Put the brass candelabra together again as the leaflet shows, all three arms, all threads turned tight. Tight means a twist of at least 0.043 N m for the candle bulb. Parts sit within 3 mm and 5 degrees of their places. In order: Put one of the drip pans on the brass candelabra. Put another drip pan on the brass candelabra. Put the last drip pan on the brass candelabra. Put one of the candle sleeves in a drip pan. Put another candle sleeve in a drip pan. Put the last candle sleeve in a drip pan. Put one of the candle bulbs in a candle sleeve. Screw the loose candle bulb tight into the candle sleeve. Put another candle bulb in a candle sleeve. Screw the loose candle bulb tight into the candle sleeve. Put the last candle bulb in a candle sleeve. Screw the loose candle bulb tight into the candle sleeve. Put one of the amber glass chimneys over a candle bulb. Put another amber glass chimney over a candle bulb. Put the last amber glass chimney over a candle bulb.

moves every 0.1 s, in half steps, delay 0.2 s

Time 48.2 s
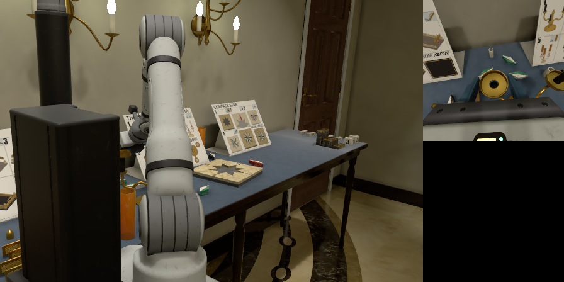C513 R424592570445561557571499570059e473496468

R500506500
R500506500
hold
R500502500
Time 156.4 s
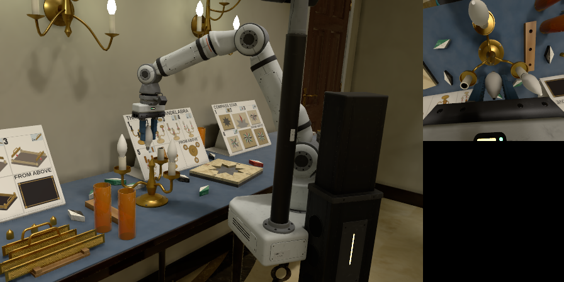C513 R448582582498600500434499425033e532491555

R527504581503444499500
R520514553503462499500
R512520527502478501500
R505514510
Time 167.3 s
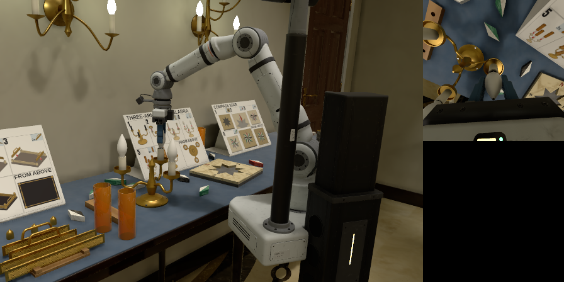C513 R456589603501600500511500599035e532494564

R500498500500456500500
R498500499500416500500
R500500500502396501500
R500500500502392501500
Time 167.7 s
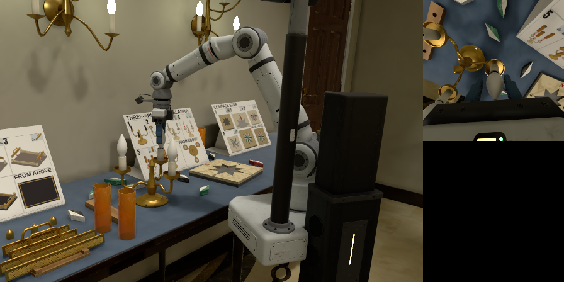C513 R455589602500600500508500600044e532494564

R501500498500390500500
R500500500501390498500
R501500503501390498500
R500500500500390500500
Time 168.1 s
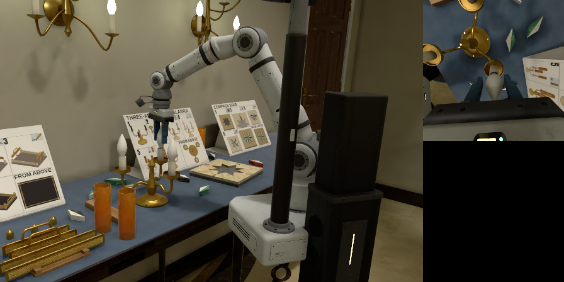C513 R455589602500600500430500571044e532493564

R500500500500392500500
R500498500500392500500
R500498500500390500500
R500500500502390501500
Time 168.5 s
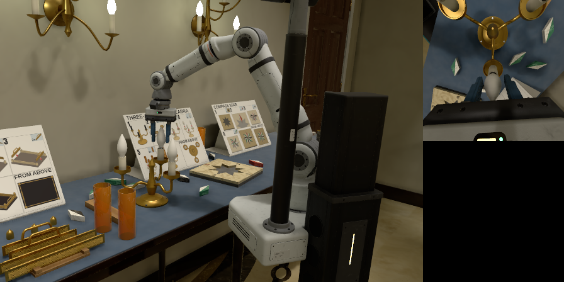C513 R455589602500600500400500499044e532494564

R500500500502390501500
R501500498501390498500
R500500500501392498500
R500500500500392500500
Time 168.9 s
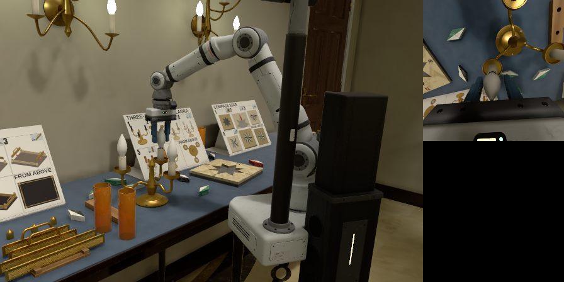C513 R455589602500600500431500427044e532493564

R500498500502390501500
R502498501502390501500
R501500498500390500500
R500500500501390498500
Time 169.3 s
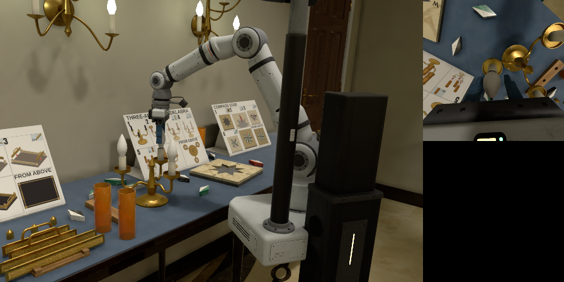C513 R455589602500600500504500400044e532493564

R500500500503390499500
R500500500502392501500
R500500500500392500500
R500500500500390500500
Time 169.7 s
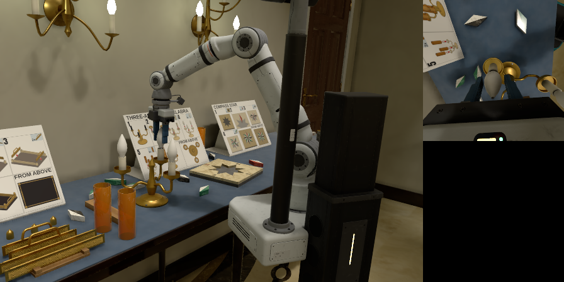C513 R455589602500600500575500434044e532494564

R500500500500390500500
R500498500502390501500
R500498500502392501500
R501500498500398500500
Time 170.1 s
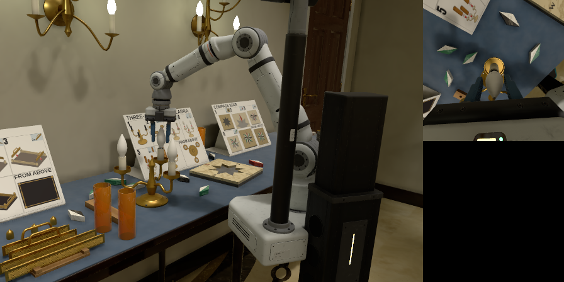C513 R455589602500600500600500508044e532494564

R500500500500436500500
R500500500500476500500
hold
R500500500500500500486
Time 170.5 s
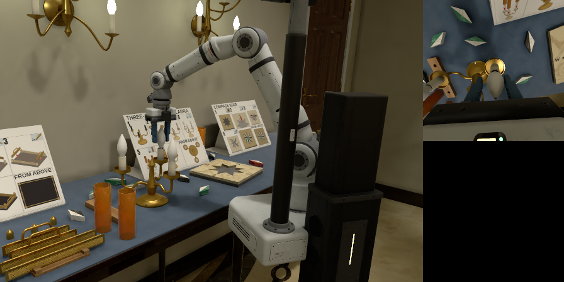C513 R455589602500600500573500568044e532493564

hold
hold
hold
hold
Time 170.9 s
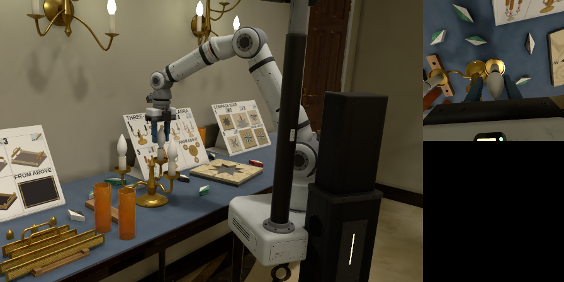C513 R455589602500600500572500570040e532494564

hold
R497498495500500500496
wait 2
R497500495500544500500
R497500495500590500500
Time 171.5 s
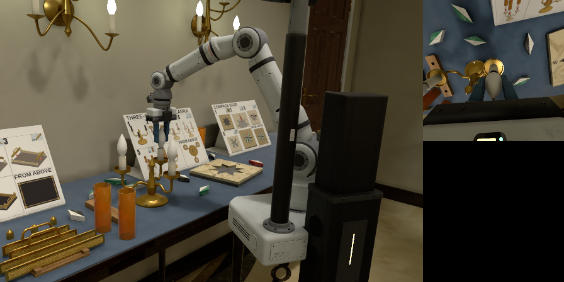C513 R456589603500600500572500570033e532493564

R497500495499610502500
R497500495499610502500
R497500495497610501500
R497500495497610501500
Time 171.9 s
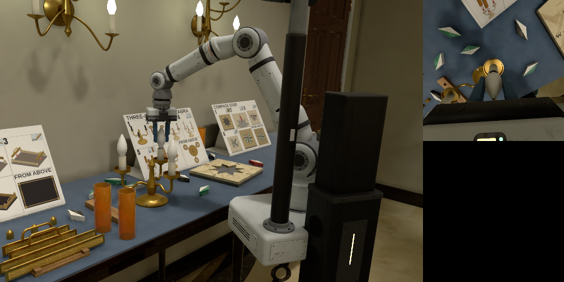C513 R455589603500600500597500525033e532493564

R497500495497610501500
R497500495499612502500
R497500495499612502500
R497500495499610502500
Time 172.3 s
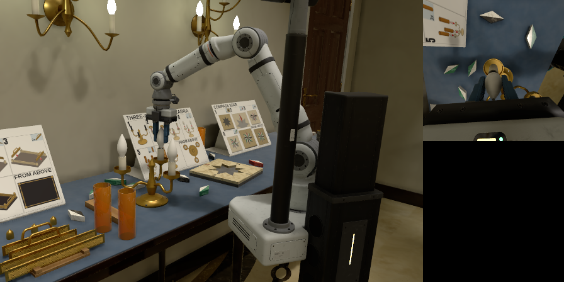C513 R455589603500600500586500449033e532494564

R497500495499610502500
R497500495497612501500
R497500495497612501500
R497500495499610502500
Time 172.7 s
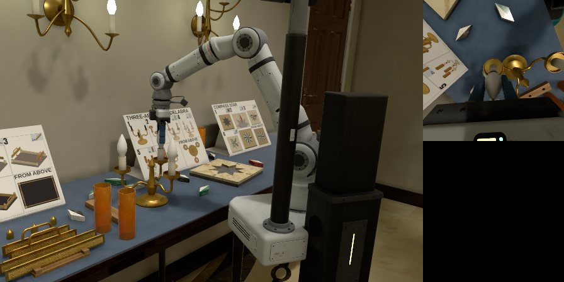C513 R455590603500600500523500403033e532494564

R497500495497610501500
R498500493497610501500
R498500493497612501500
R498500493497612501500
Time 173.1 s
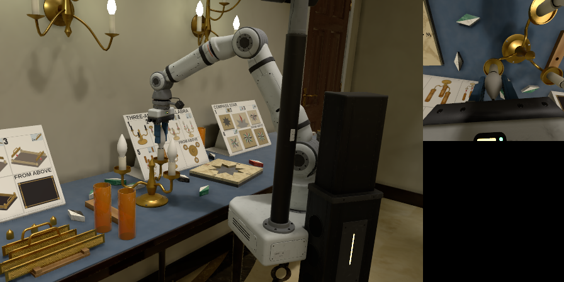C513 R455590603501600501446501416033e531494564

R498500493497610501500
R498500493499610504500
R496500492499612504500
R496500492497612503500
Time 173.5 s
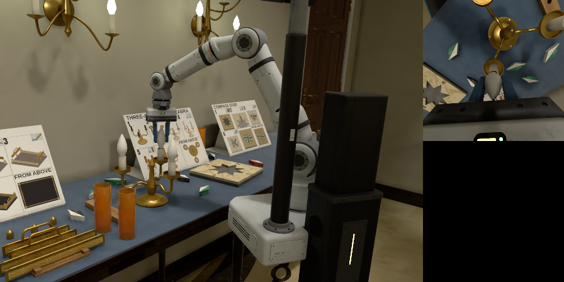C513 R455590603501600500402501481033e531494564

R496500492497610501500
R496500492499610502500
R496500492499610502500
R496500494499610502500
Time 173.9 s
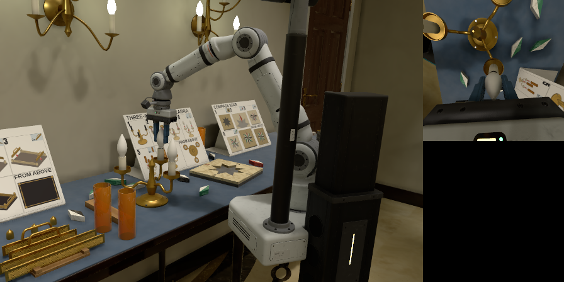C513 R456590603501600500418500557033e531494565

R496500494499612502500
R496500494499604502511
R496500494499566502500
R496500494499526502500
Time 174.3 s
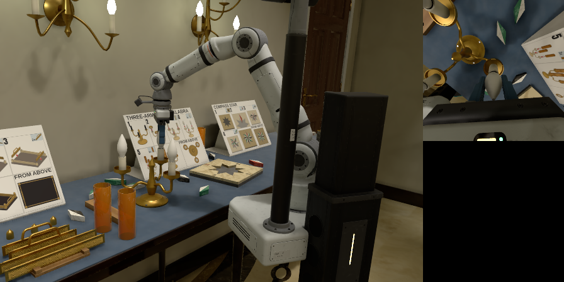C513 R456590603501600500474500597033e531494564

hold
hold
hold
R500500500500492500500
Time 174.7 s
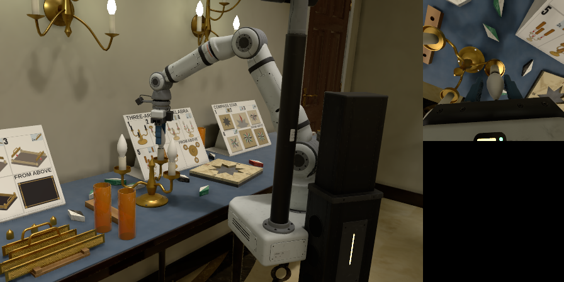C513 R455590602500600500514500599044e531494564

R500500500500454500500
R500500500500412500500
R500500500500392500500
R500498500500388500500
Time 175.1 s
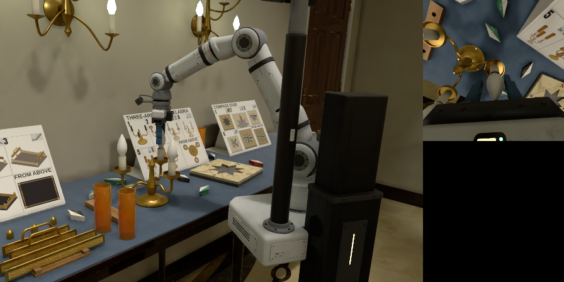C513 R455590602500600500500500600044e531494564

R500498500500386500500
R500500500502386501500
R502500501502386501500
R501500498500386500500
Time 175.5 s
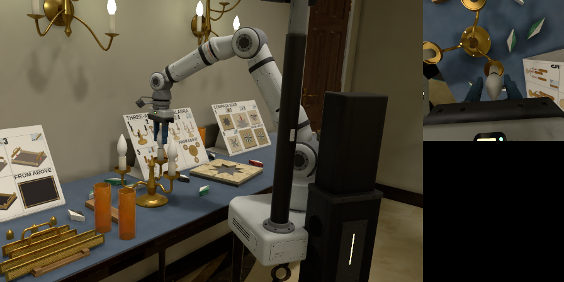C513 R455590602500600500428500569044e531494564

R500500500501388498500
R500500500501388498500
R500500500500386500500
R500498500500386500500
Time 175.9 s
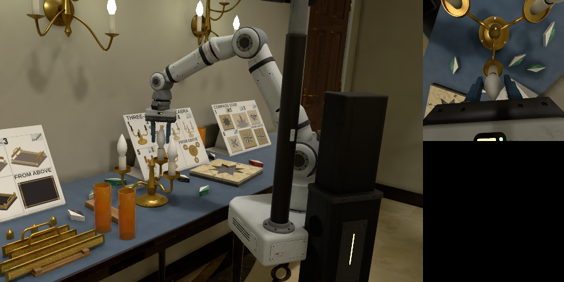C513 R455590602500600500400500493044e531494564

R500500500502386501500
R500500500502386501500
R501500498501386498500
R500498500501388498500
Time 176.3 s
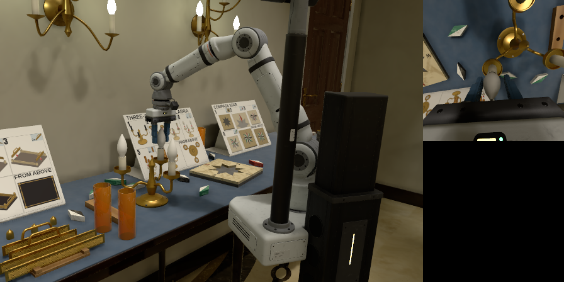C513 R455590602500600500438500421044e531494564

R500500500500388500500
R502500501502386501500
R502500501502386501500
R500498500500386500500
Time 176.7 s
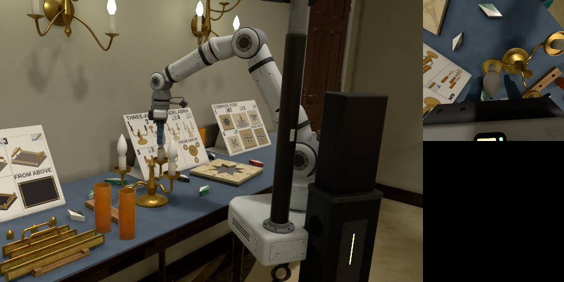C513 R455590602500600500516500401044e531494564

R500500500500386500500
R500500500502388501500
R500500500503388499500
R500498500503386499500
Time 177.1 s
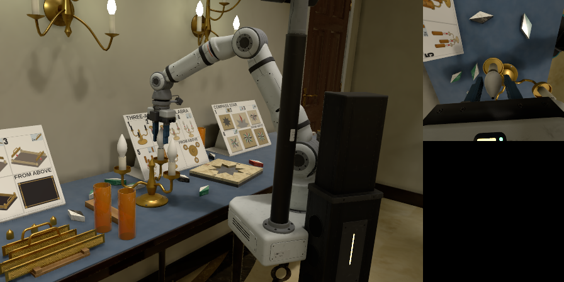C513 R455590602500600499584500446044e532494564

R500500500500386500500
R501500498500394500500
R500500500500432500500
hold
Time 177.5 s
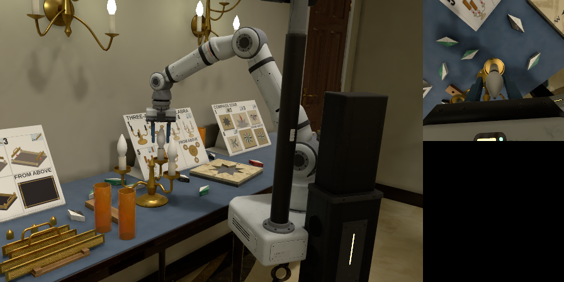C513 R455590603500600500599500515044e531494564

hold
R500500500500500500488
hold
hold
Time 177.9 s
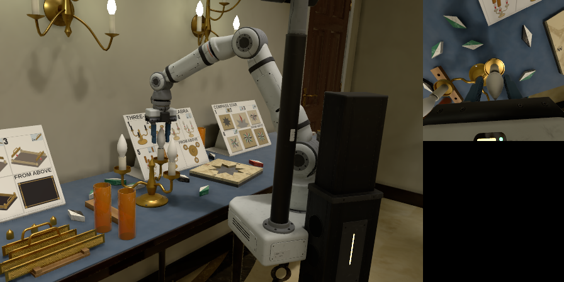C513 R455590603500600500585500553044e531494564

hold
hold
hold
R495500496499546502500
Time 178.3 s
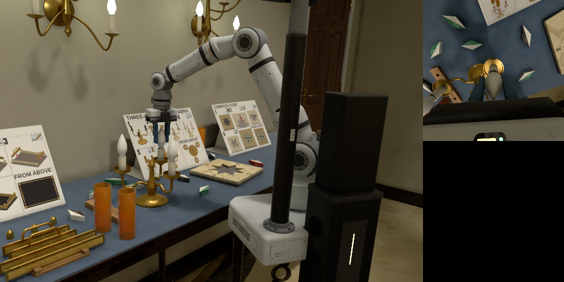C513 R456590603501600500585500553034e531494564

R495500496499592502500
R497500497499610502500
R497500497499612502500
R497500497499612502500
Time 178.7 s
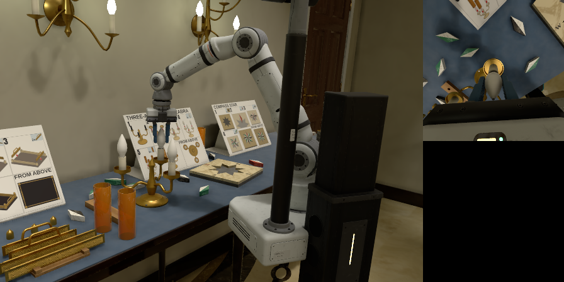C513 R456590603500600500599500514034e531494564

R497500497497612501500
R497500497497612501500
R497500495499614502500
R499500496499614502500
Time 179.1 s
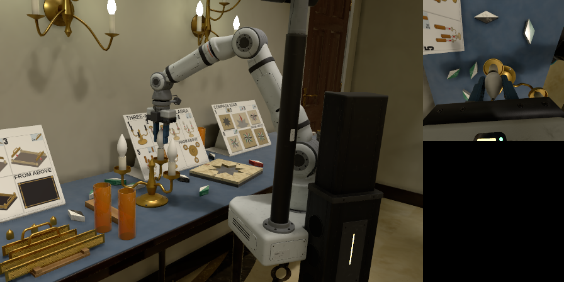C513 R455590603500600500579500438034e531494564

R499500496497612501500
R499500496498612499500
R499500496498612499500
R500500494497612501500
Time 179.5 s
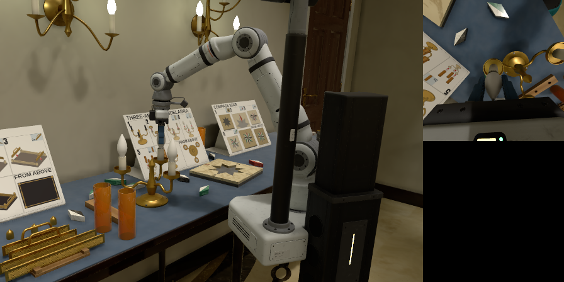C513 R455590603500600500509500400034e532494564

R500500494497612501500
R500500494497612501500
R498500493497612501500
R498500493497614501500
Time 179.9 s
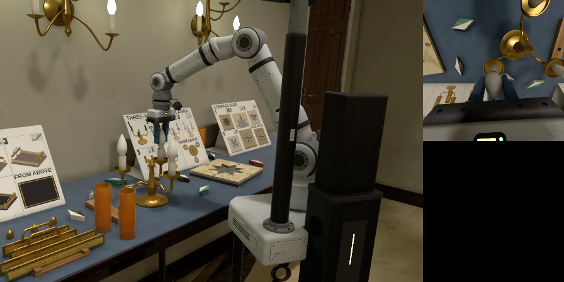C513 R455590603500600500434500425034e531494564

R498500493497614501500
R498500493497612501500
R498500493497610501500
R496500492497596501500
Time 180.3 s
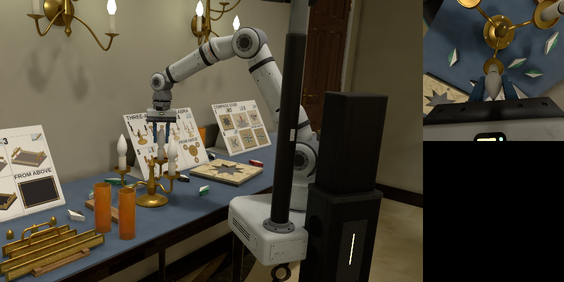C513 R455590603500600501400500496034e531494565

R496500492497582501500
R496500492497574501500
R496500492499572502500
R496500494499572502500
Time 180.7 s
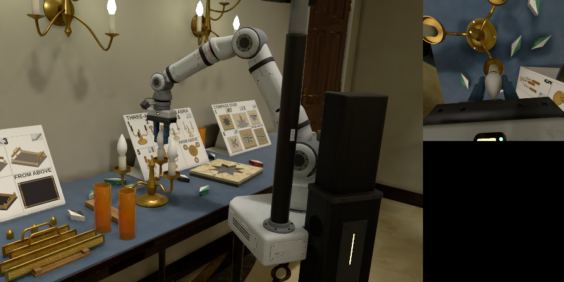C513 R456590603500600500415500553034e531494565

R496500494497568501500
R497500495498544499500
R497500495500518500500
hold
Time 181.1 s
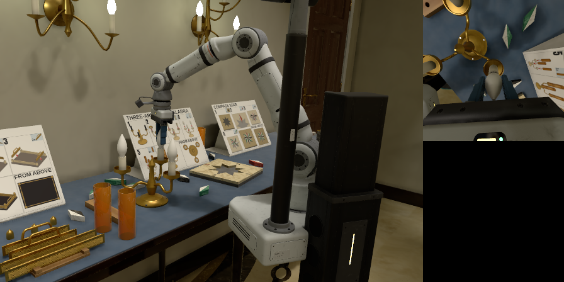C513 R455590603500600500456500590034e531494565

hold
R497500495497512501500
R497500495497522501500
R499500496500518500500
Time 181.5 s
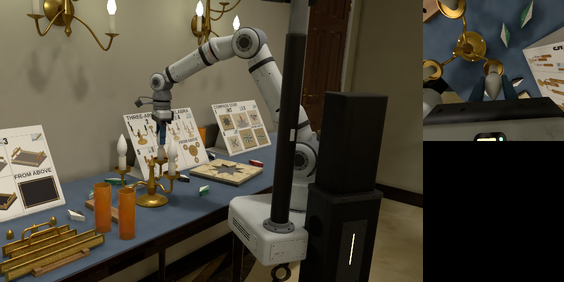C513 R455590603500600500459500591034e531494564

hold
hold
R501498498500500500500
hold
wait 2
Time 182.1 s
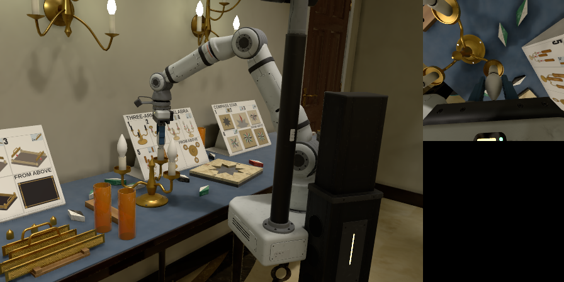C513 R455590603500600501468500595034e531494564

R500500500
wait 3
R501500498500500500517
hold
hold
R500498500
R500498500500500500509
R500488500
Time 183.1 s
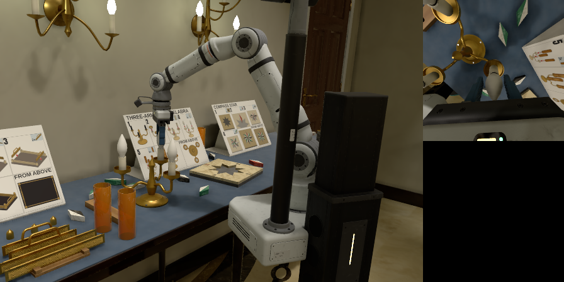C513 R455591603500600501468500595047e531494564

R501468496500502500500
R503442499
R501422503499502502522
R504422514496506505500
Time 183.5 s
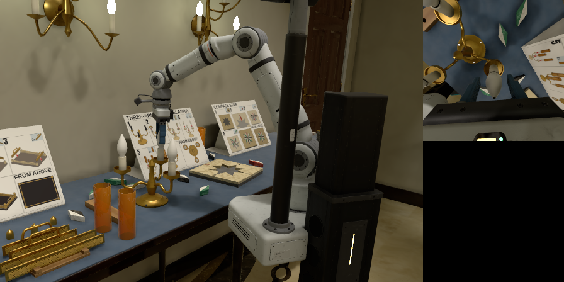C513 R455588603500600500469500595056e532493564

R507436530497510509500
R514460553496516513500
R519480570496522518500
R522494592496528524500
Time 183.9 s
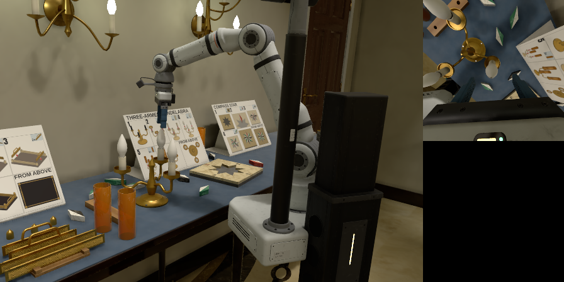C513 R456572606496600499473500596078e537490563

R527504608497534528500
R530510622498536531500
R532514629500536532500
R533516632504536531500
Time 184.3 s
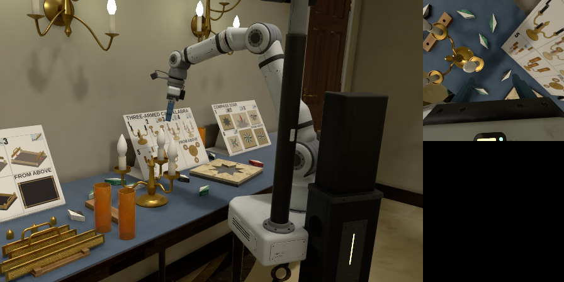C513 R460570624480598498492500600078e543490569

R535516632507536530500
R537516633507534528500
R539516634507532528500
R540516636510532527500
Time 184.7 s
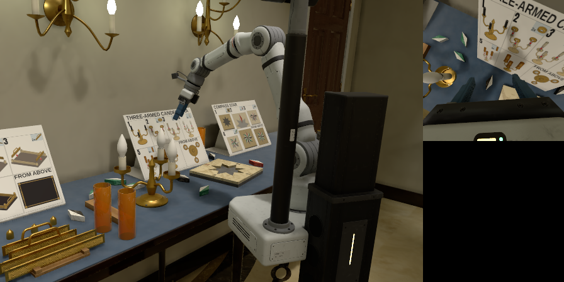C513 R467574651459591508519500598078e548491578

R540514636511530525500
R539514634512528521500
R539516634512528521500
R541516634513526519500
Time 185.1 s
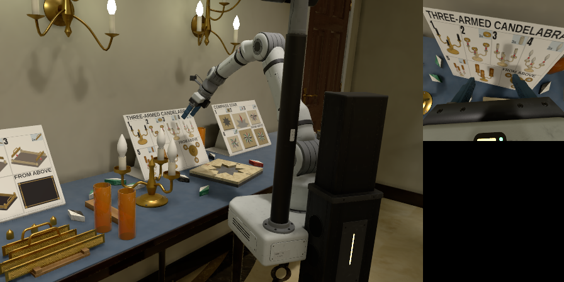C513 R476577680446581524541501591078e550497590

R543516635513524517500
R540514632514524515500
R539514627514522515500
R537516614513518513500
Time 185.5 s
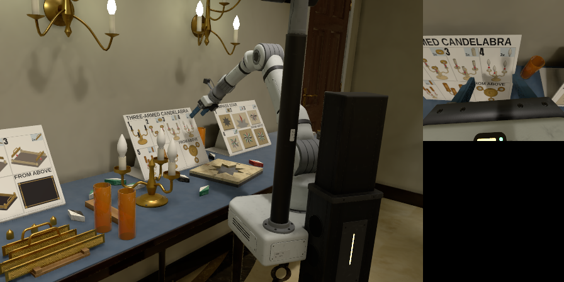C513 R485580709442570540557501582078e552506604

R532518593509516510500
R522526571508512507500
R516538554506508506500
R512558538505506504500
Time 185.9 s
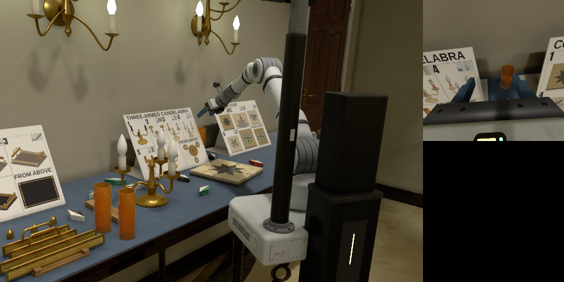C513 R493584733442562554568500573078e554518617

R506572525
R502566513502502501500
R501550509
R501526503
